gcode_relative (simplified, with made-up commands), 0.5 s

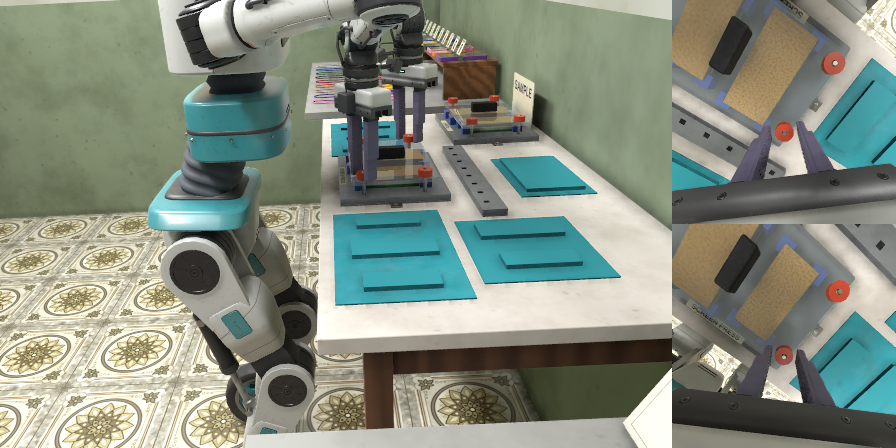R 287 -106 63, -1 0 -100, 51 -86 0, 39. L 406 146 62, 1 0 -100, -68 73 -1, 42. Base. Camera 247 -1225 437, -2 92 -40, 100 0 -5

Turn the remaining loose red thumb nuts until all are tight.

T1 G91 G1 X0.6 Y0.2 Z-0.4 A0.0 B0.0 C0.0 S24.7
T2 G91 G1 X0.0 Y0.0 Z0.0 A0.0 B0.0 C0.0 S24.6
